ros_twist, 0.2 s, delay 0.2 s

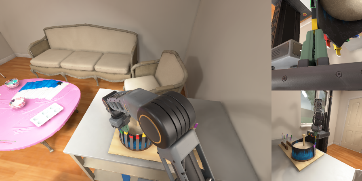R 371 295 986, -13 -29 -95, 91 -42 0, 1. Base. Camera 23 180 1574, 74 12 -66, 16 -99 0

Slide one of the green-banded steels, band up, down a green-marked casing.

twist: {linear: {x: 0.000, y: 0.000, z: 0.000}, angular: {x: 0.00, y: 0.00, z: 0.00}}
gripper: {position: 0.020}
cmd_vel: {linear: {x: 0.000, y: 0.000}, angular: {z: 0.00}}
